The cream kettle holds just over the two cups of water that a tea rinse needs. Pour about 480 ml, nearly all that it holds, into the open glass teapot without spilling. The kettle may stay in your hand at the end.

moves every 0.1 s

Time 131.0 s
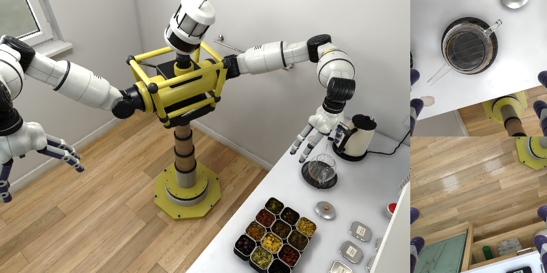C547 R365702388500600500585500552202t529383735i529616735m471616735r471384735e318648492 L640755471500600500415500448202t529617735i529383735m471383735r471617735e658691586

Lt500499500i500501500m500501500r500499500
L503496502500501500500t500488500i500512500m500512500r500488500
L509489504500502500500
L517479508500504500500t500490500i500511500m500511500r500489500
L525469513501506500500t500494500i500511500m500511500r500489500
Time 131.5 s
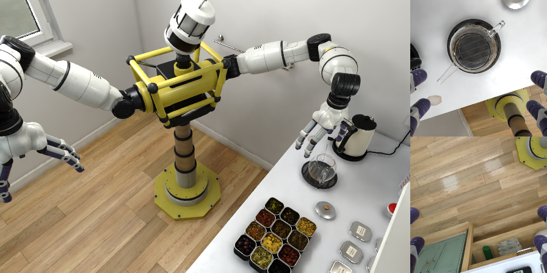C547 R365702388500600500585500552202t529383735i529616735m471616735r471384735e318648492 L644749473500600500412500452180t529603735i529398735m471398735r471602735e658690587

L531463516501508499500t500495500i500511500m500511500r500489500
L533462517502508499500t500494500i500510500m500510500r500490500
L534464517502508499500t500493500i500504500m500504500r500496500e494485506
L534466516502508499500t500492500i500503500m500503500r500497500e488473508
L535466518502509498500t500500501i500507501m500507501r500493501e485467509
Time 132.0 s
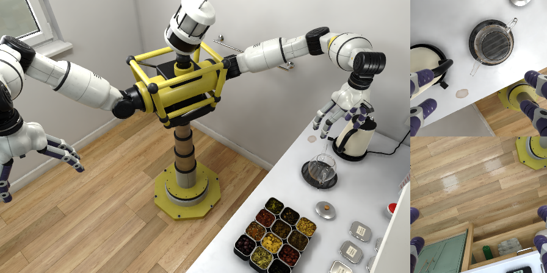C547 R366702388500600500585500552202t529383735i529616735m471616735r471384735e318648492 L662730482499600502406499467157t529592735i529409735m471409735r471591735e656684592

L536465518502510497500t500490501i500524501m500524501r500476501e486472506
L538468519502510497500t500497500i500505500m500505500r500494500e487476504
L539472519502510498500t500484500i500515500m500515500r500485500e489482501
L539472519502511498500t500504499i500486499m500486499r500514499e492488498
L540474520503512497500t500506499e494493495
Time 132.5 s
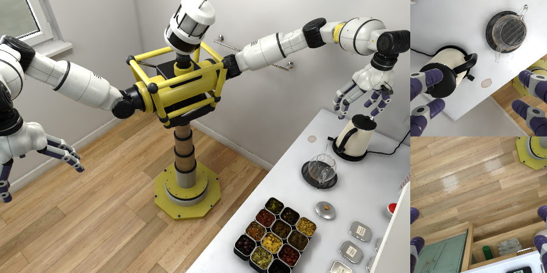C547 R365702388500600500585500552202t529383735i529616735m471616735r471384735e318648492 L680715492499600504401500485133t529582736i529424736m471424736r471576736e651674594

L542476521503513497500e494494492
L543480521503514497500i500495499m500495499e491491492
L540486519504516497500e487487490
L536491518504517497500e488487490
L531497514504517497500e492492492
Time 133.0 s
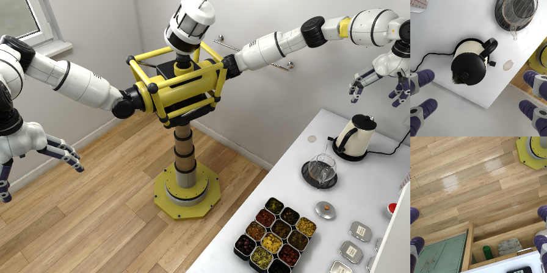C547 R365702388500600500585500552202t529383735i529616735m471616735r471384735e318648492 L703705504500600508402499517155t529590735i529410735m471410735r471590735e647670589

L524504511504517497500e497498495
L515508506504514497500e500501499
L507508502503510497500
L502505500502506498500
hold
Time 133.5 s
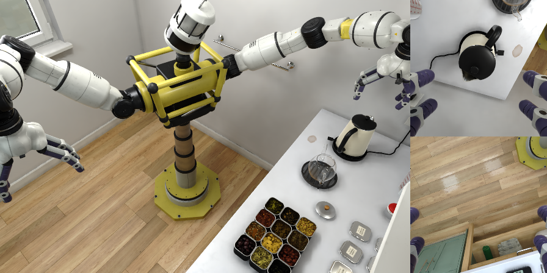C547 R365702388500600500585500552202t529383735i529616735m471616735r471384735e318648492 L709708506504599511407499537155t529590735i529410735m471410735r471590735e647670588

hold
hold
hold
R500501500 L500502500
R500505500e502503501 L500505500e501505501
R500510500e504507502 L500510500e500511500
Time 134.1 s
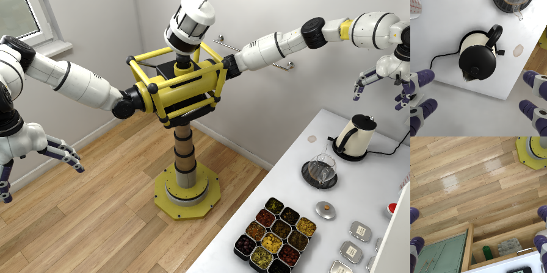C547 R365704388500600500585500552202t529383735i529616735m471616735r471384735e318648492 L709710506504599511407500537155t529590735i529410735m471410735r471590735e647671589

R500515500e504511503 L500515500e500516499
R500518499e504515502 L500518499e500519499
R500522500e502518502 L500522500e501521500
R500526500e501520502 L500526500e503523503
R500526500e501520502 L501526500e503523503
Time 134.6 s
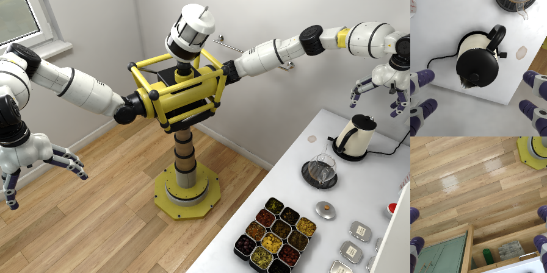C547 R365716388500600500585500552202t529383735i529616735m471616735r471384735e320656493 L709722506504599511407500537155t529590735i529410735m471410735r471590735e648681589

R500523500e501519502 L501524500e502522501
R500519500e502518501 L500520500e500520499
R500520500e502520500 L499520500e500521499
R500521499e502520500 L500521499e501521500
R500523500e502520500 L500523499e502522500
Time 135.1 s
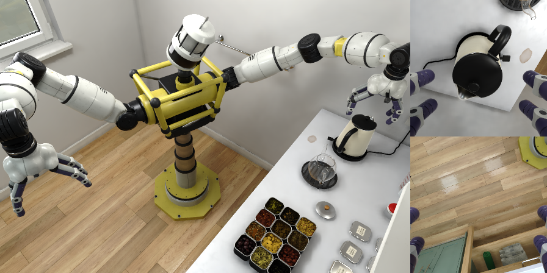C547 R365726388500600500585500552202t529383735i529616735m471616735r471384735e320667494 L709732506504599511407500537155t529590735i529410735m471410735r471590735e648693590

R500521500e502519500 L500521500e501521499
R500521500e502520500 L500522500e501522500
R500521500e503520500 L500521500e501522499
R500522500e502521500 L501523500e501522499
R500523500e502521500 L501523500e502523500
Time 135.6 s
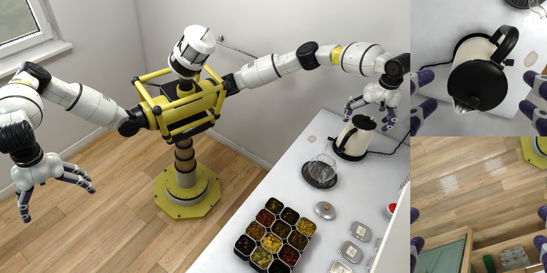C547 R366739388500600500585500552202t529383735i529616735m471616735r471384735e321678494 L709745506504599512407500537155t529590735i529410735m471410735r471590735e649704590

R500523499e502521499 L500523500e503522501
R500523500e502521499 L499523500e502523500
R500523500e502522499 L500523500e502523500
R500523500e502522499 L501524500e503524499
R500522500e503521499 L501522500e502523499
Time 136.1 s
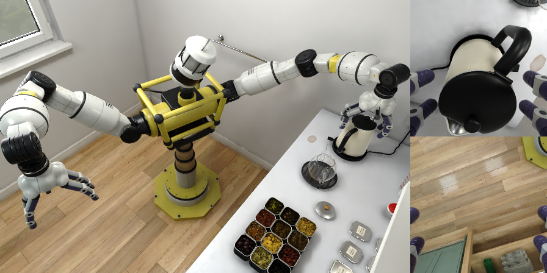C547 R366751388500600500585500552202t529383735i529616735m471616735r471384735e322690495 L709757506504599511407500537155t529590735i529410735m471410735r471590735e650716591

R501521500e503520499 L500521500e502522499
R500523500e503521499 L499522500e502522500
R500524500e502521500 L499524500e503523501
R500522500e502521500 L500523500e503522500
R500519501e503520500 L500519501e502521499
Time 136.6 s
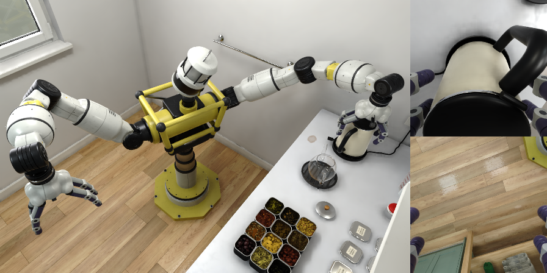C547 R366762388500600500585500552202t529383735i529616735m471616735r471384735e323701495 L709769506505599511407500537155t529590735i529410735m471410735r471590735e652728592

R499516501e504519500 L500516500e501520498
R500513501e504516500 L500512500e500516498
R500508501e504509500 L499507501e500510499
hold
R499500501 L499500501
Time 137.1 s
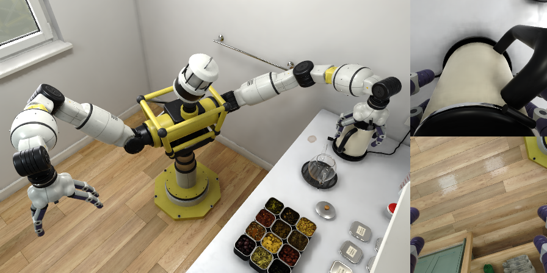C547 R365767388500600500585500552202t529383735i529616735m471616735r471384735e324708496 L709773506504599511407500537155t529590735i529410735m471410735r471590735e652735592

hold
hold
hold
L502502499t500491500i500506500m500506500r500495500
L503502499t500485500i500512500m500512500r500489500
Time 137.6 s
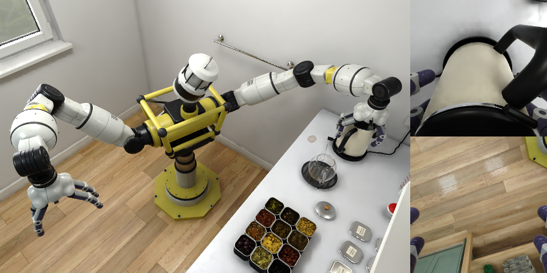C547 R365767388500600500585500552202t529383735i529616735m471616735r471384735e324707496 L709773506504599511407500537146t529584735i529413735m471413735r471587735e652735592

L503502499i500512500m500512500r500489500
Lt500495500i500512500m500512500r500489500
Lt500499500i500512500m500512500r500488500
Lt500498500i500512500m500512500r500488500
L500501500t500494500i500499500m500499500r500501500
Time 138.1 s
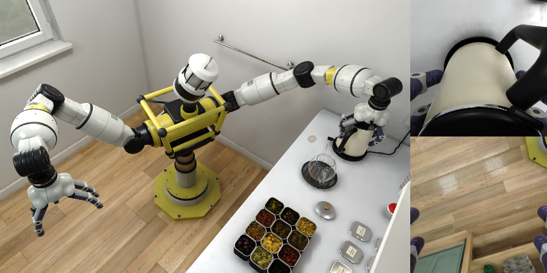C547 R365767388500600500585500552202t529383735i529616735m471616735r471384735e324707496 L710773506504599511407500537123t529575735i529427735m471428735r471575735e652735591

Lt500491500m500499500
Lt500498500i500509500m500509500r500491500
Lt500488499i500530497m500529497r500473498
Lt500475497i500546493m500546493r500457494
Lt500470497i500548492m500548492r500452493
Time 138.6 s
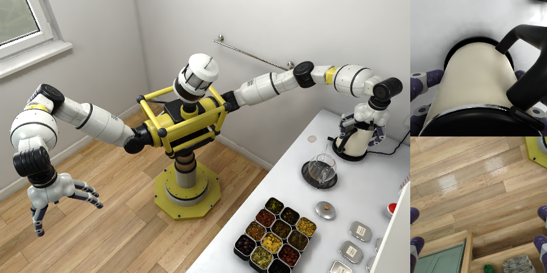C547 R365767388500600500585500552202t529383735i529616735m471616735r471384735e324707496 L710773506504599511407500537118t530572735i529429734m471430734r471575734e652735591

Lr500452493
hold
hold
R500499500 L499499500
R500495500e501494501 L499495501e499495502
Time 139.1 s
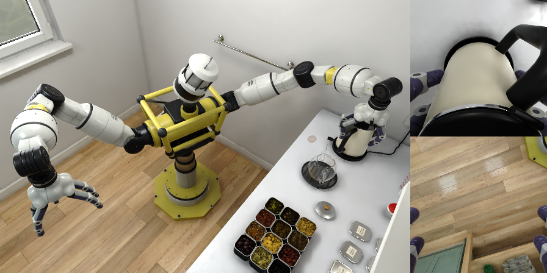C547 R365767388500600500585500552202t529383735i529616735m471616735r471384735e324707496 L710773506504599511407500537117t530572735i529429734m471430734r471574735e652735591

R499489501e501488502 L499488501e499489502
R499483501e501482503 L499480501e497483501
R499480501e501478503 L498473501499500500500e496478498
R499478500e501476503 L498465500e493475495
R499473501e502475502 L499463500e492474491
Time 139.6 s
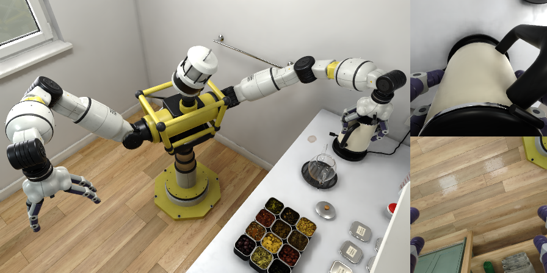C547 R365756389500600500585500552202t529383735i529616735m471616735r471384735e325698497 L710762506504599511407500537117t530572735i529430734m471430734r471575734e651726591

R499474501e502476502 L499467500e493475492
R500479499e501477502 L499474499e495478496
R500481499e500478502 L500477499e496479497
R500479500e500477502 L499474500e496478497
R499478501e500477502 L499473500e496477497
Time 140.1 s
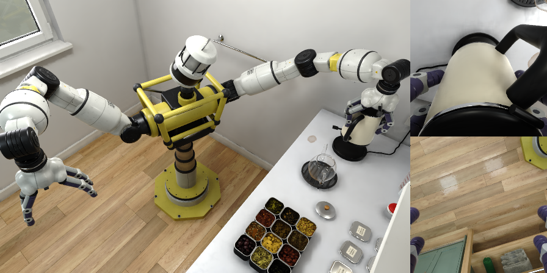C547 R365744389500600500585500552202t529383735i529616735m471616735r471384735e326685497 L710750506504599511407500537117t530572735i529430734m471430734r471575734e649715589

R499478500e500477502 L499473500e496477497
R499478499e500477502 L500474499e496477496
R500480500e499478501 L499475500e497478497
R500480500e499478502 L499475500e497478497
R499479500e500478502 L499474500e497478497
